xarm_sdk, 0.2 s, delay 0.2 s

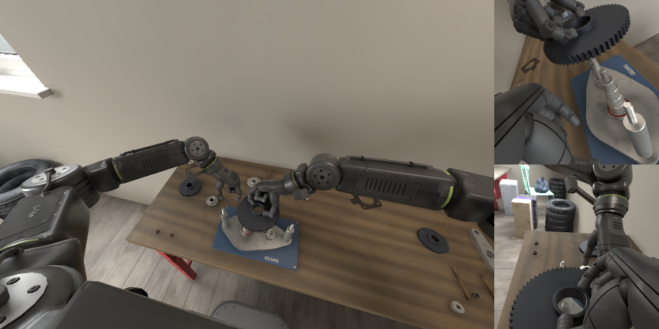R 373 46 995, -47 23 -85, 46 89 -1, 20, tips 16 17 92, 14 60 93, 5 38 53, -9 36 47, -19 35 42. L 430 151 930, -22 -4 -98, -14 99 -1, 27, tips 13 -12 104, 12 -67 105, 5 -36 62, -8 -34 54, -18 -33 50. Base. Camera 133 20 1426, 67 16 -72, 23 -97 0
right.set_servo_cartesian([372.9, 46.0, 994.6, -179.4, -31.6, 152.3])
right.set_gripper_position(207)
right.move_thumb(16.5, 16.8, 92.4)
right.move_index(13.6, 60.5, 93.0)
right.move_middle(5.2, 37.7, 53.0)
right.move_ring(-8.9, 35.9, 47.1)
right.move_little(-18.5, 35.2, 42.5)
left.set_servo_cartesian([430.0, 150.7, 929.6, -179.5, -12.7, -172.3])
left.set_gripper_position(287)
left.move_thumb(12.8, -11.8, 104.3)
left.move_index(12.5, -66.8, 105.3)
left.move_middle(5.4, -36.3, 62.4)
left.move_ring(-8.3, -34.3, 54.1)
left.move_little(-18.1, -32.6, 49.9)
base.move(0.0, 0.0, 0.0)

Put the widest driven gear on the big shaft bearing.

right.set_servo_cartesian([373.0, 79.9, 960.0, -180.1, -31.5, 152.7])
right.set_gripper_position(49)
right.move_thumb(18.8, 44.6, 76.6)
right.move_index(19.8, 33.8, 75.2)
right.move_ring(-8.6, 35.6, 47.0)
right.move_little(-18.2, 35.3, 42.4)
left.set_servo_cartesian([459.3, 235.5, 879.1, -179.8, -0.6, -182.7])
left.set_gripper_position(288)
left.move_thumb(12.9, -11.7, 104.3)
left.move_index(12.5, -67.0, 105.3)
left.move_middle(4.7, -36.3, 62.7)
left.move_ring(-8.3, -33.8, 55.1)
left.move_little(-17.9, -32.7, 50.2)
